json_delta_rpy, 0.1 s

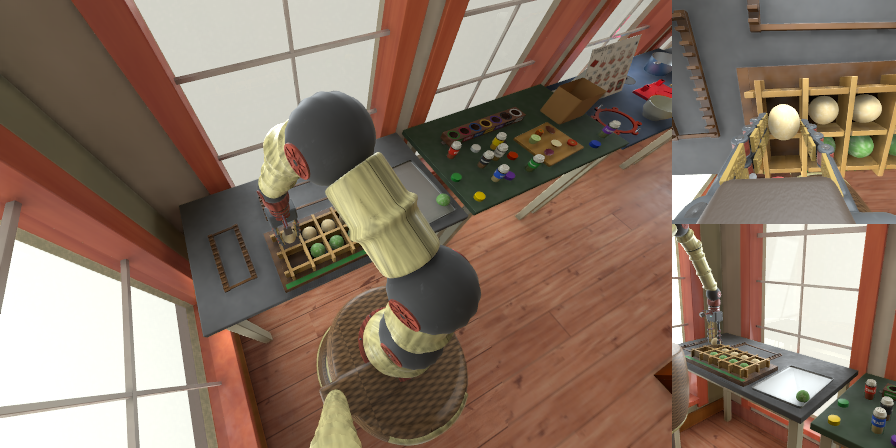R 499 157 909, 0 0 -100, 4 -100 0, 51. Base. Camera 39 167 1730, 46 -20 -87, -39 -92 0

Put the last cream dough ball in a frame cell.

{"arm": {"position": {"x": 0.3, "y": -0.2, "z": -4.7}}}
